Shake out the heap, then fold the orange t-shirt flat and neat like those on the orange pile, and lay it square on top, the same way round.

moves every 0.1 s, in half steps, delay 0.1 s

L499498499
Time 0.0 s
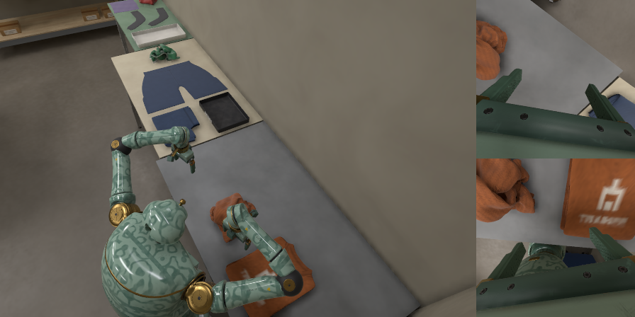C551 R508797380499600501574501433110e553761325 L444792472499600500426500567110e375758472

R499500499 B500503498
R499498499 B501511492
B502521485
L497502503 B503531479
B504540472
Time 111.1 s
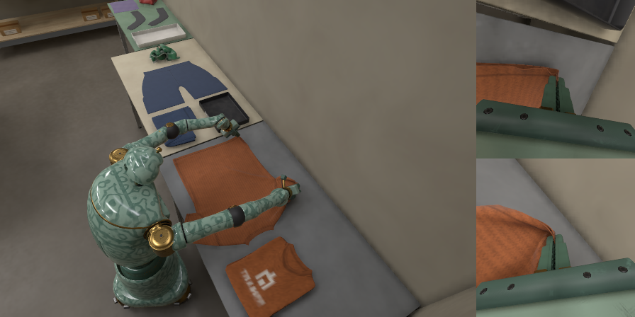C551 R597836476561545565570431482003e507788401 L514842572551582527572442538002e419791532

R500498500
hold
L500498500
hold
hold
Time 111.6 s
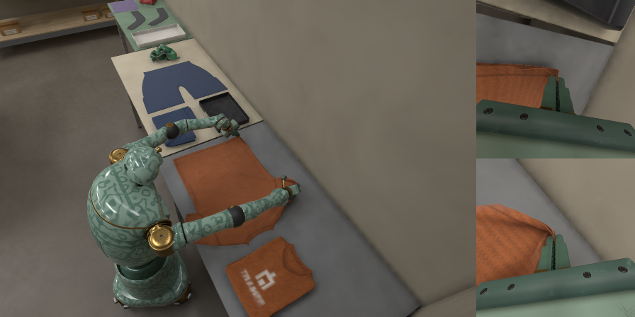C551 R597836476561545565570431483003e507788401 L514842572551582527572442538002e419791531

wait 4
R483472489494500494500 L494486498
R466448480486500488500 L491474499
R457436474483500486500 L488468497
R457442474483500489500 L488472497
R454448475487500494500 L484474495
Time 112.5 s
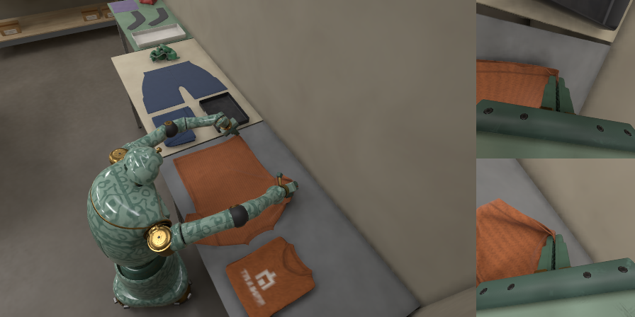C551 R591827473565546561564424488003e509772393 L513837572551582527572442538002e417789533

R451450473489498498500 L481474490
R449448471491498499500 L477474487
R448452470492500502500 L476476486
R443460470e488454446 L473480487
R439468469496500502500e486460448 L471484486
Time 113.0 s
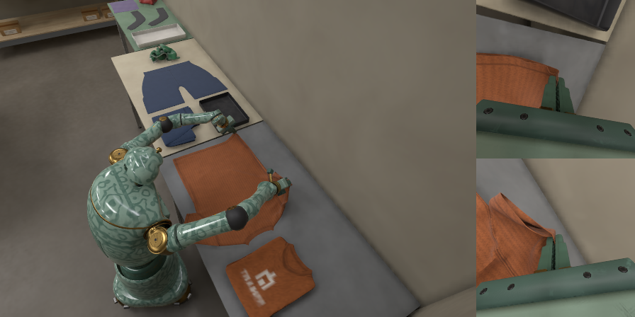C551 R578814466566549557563422495003e506753381 L508831569551582527572442538002e409786539

R438470466495500504500e483460453 L471486483
R438474466497500505500 L469488485
R435482467497500505500 L469488485
R433492463494500506500e483476457 L469496482
R433496463493498507500e484482456 L468498484
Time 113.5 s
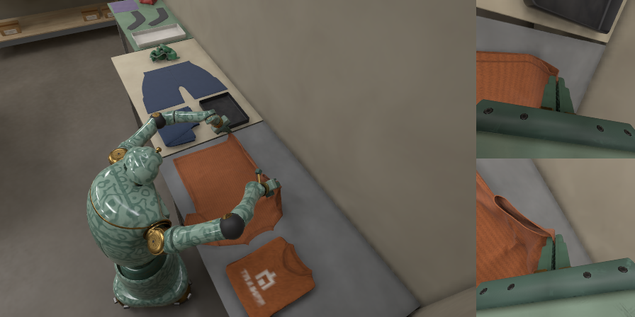C551 R561806457564553555565424497003e502743367 L500827565551582527572442538002e400784544

R432500465493498507500e484484458 L468500484e468492512
R432506465494500506500e488490463 L469502482
R435514464496500507500e495502461 L471506483
R437520465496500507500e501516458 L469512485
R437526468494498506500e508530459 L469512485
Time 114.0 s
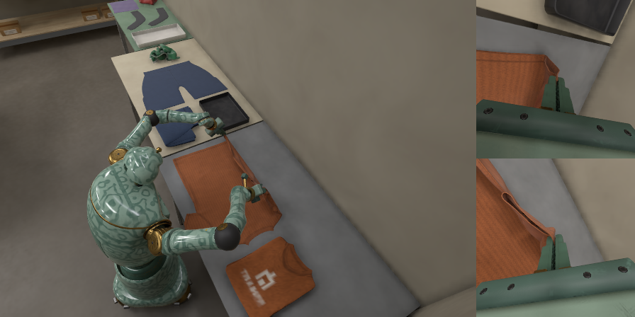C551 R543808448561560552569428502003e499741356 L491828561551582527572442538002e391783547

R437532468493498507500e511536462 L472514484
R440536468493498507500e510534471 L474518485
R445542471493496507500e506520480 L476520486
R448550473492496509500 L476524489
R453554474491496511500 L478526490
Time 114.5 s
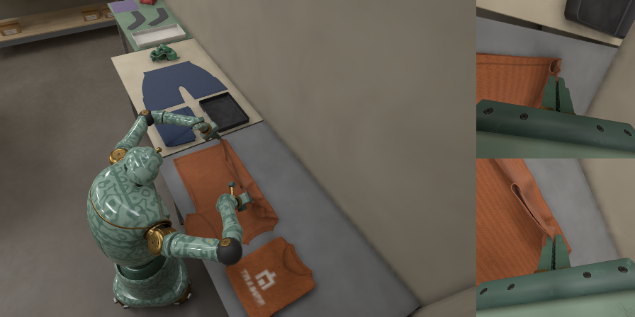C551 R527817439556566550574433507003e501748347 L483833557551582527572442538002e384785549

R454556475491494511500 L481526490
R459562478491494511500 L483528489
R466566482491494511500 L484530492
R469568485490494512500 L487532494
R472564484492496512500 L490530493
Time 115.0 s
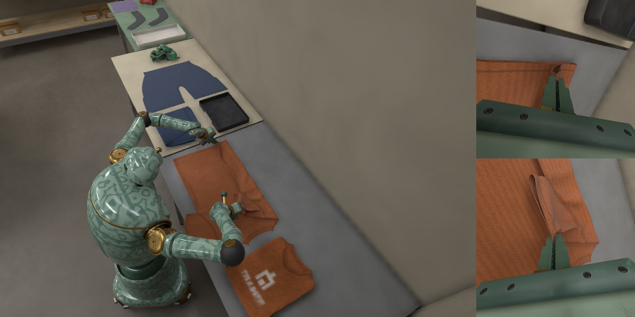C551 R515834433547575546579441516003e504754348 L478841554551582527572442538002e379788549

R482540491496498507500 L493518496
R495512497498498503500
R498498499
hold
hold
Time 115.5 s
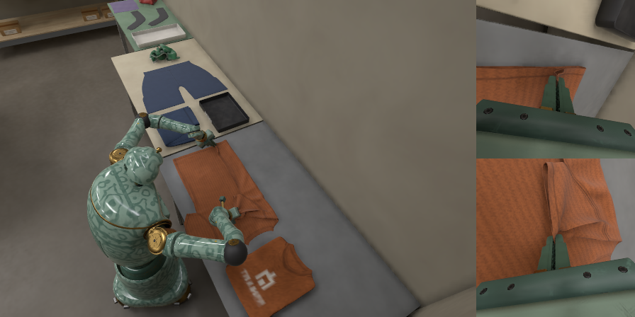C551 R512843431541580544582447521003e506758350 L477845553551582526572443538002e378790549

hold
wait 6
R500500500500500500516 L498500499501500498516
hold
L500500500500500500500
R498498499
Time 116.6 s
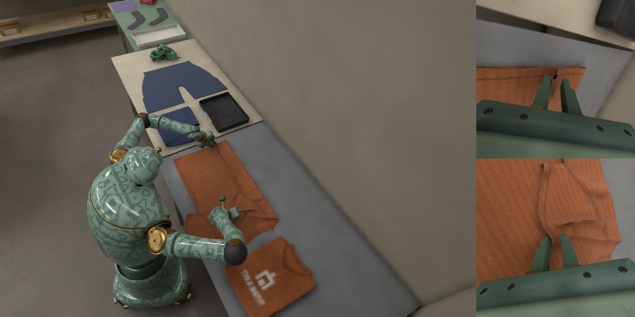C551 R512843431541580544582447520019e506758350 L477845553551581527572442538018e378790549

L498498499
R498492489 L487494498
R497486476 L473490497
R497482472502504504500 L471486493
R499480476503508507500 L476484493499498502500
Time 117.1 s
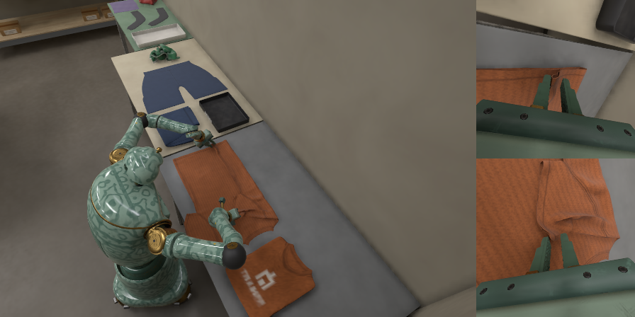C551 R511841428541580544582447520019e504757346 L473844553551582527572442538018e375790549

R504476483507516512500e486514455 L482480495497498505500
R508474488511524517500e489530452 L489478495496498507500
R508474488513528520500e487524458 L491476492496498507500
R509472489512530522500e488518468 L493476493496498507500
R508472491510528521500e490522472 L492476494494498508500
